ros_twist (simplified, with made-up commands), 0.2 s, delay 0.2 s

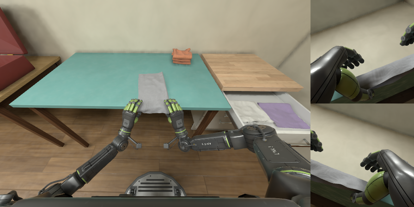R 482 -62 803, 91 42 -4, 3 1 100, 67, tips 15 6 124, 21 88 126, 4 88 126, -13 89 121, -28 90 109. L 484 86 800, 90 -43 -5, -4 2 -100, 67, tips 15 -6 124, 21 -88 126, 4 -88 125, -13 -88 122, -27 -90 109. Base. Head 0 48. Camera 100 0 1256, 67 0 -74, 0 -100 0

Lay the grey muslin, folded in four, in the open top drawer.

right_twist: {linear: {x: -0.015, y: 0.000, z: 0.007}, angular: {x: 0.00, y: 0.00, z: 0.00}}
right_gripper: {position: 0.067}
right_thumb: {thumb_x: 0.000, thumb_y: 0.000, thumb_z: 0.000}
right_index: {index_x: 0.000, index_y: 0.000, index_z: 0.000}
right_middle: {middle_x: 0.000, middle_y: 0.000, middle_z: 0.000}
right_ring: {ring_x: 0.000, ring_y: 0.000, ring_z: 0.000}
right_little: {little_x: 0.000, little_y: 0.000, little_z: 0.000}
left_twist: {linear: {x: -0.016, y: -0.005, z: 0.007}, angular: {x: -0.04, y: -0.03, z: 0.00}}
left_gripper: {position: 0.067}
left_thumb: {thumb_x: 0.000, thumb_y: 0.000, thumb_z: 0.000}
left_index: {index_x: 0.000, index_y: 0.000, index_z: 0.000}
left_middle: {middle_x: 0.000, middle_y: 0.000, middle_z: 0.000}
left_ring: {ring_x: 0.000, ring_y: 0.000, ring_z: 0.000}
left_little: {little_x: 0.000, little_y: 0.000, little_z: 0.000}
cmd_vel: {linear: {x: 0.000, y: 0.000}, angular: {z: 0.00}}
head: {pan: 0.00, tilt: 0.00}
